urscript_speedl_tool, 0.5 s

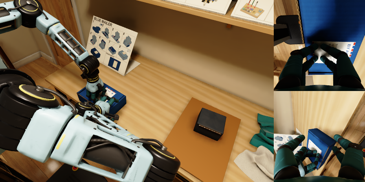R -111 605 460, 30 71 64, -22 71 -67, 73, tips 18 -45 131, 19 45 131, -19 44 132, -19 -44 131. L -203 659 582, 1 100 1, 62 -1 79, 4, tips 19 10 131, 19 -10 131, -19 -10 131, -19 10 131. Base. Camera 743, 1 72 69, 100 -2 0

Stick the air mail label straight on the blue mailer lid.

speedl(in_tool([0.000, 0.000, 0.001, 0.00, 0.00, 0.00]), a=5) # right
rq_move(88) # right
set_thumb([0.000, 0.000, 0.000]) # right
set_index([0.000, 0.000, 0.000]) # right
set_middle([0.000, 0.000, 0.000]) # right
set_ring([0.000, 0.000, 0.000]) # right
speedl(in_tool([-0.033, 0.001, -0.028, 0.00, 0.00, 0.00]), a=5) # left
rq_move(244) # left
set_thumb([0.000, 0.000, 0.000]) # left
set_index([0.000, 0.000, 0.000]) # left
set_middle([0.000, 0.000, 0.000]) # left
set_ring([0.000, 0.000, 0.000]) # left
set_base([0.000, 0.000, 0.000])
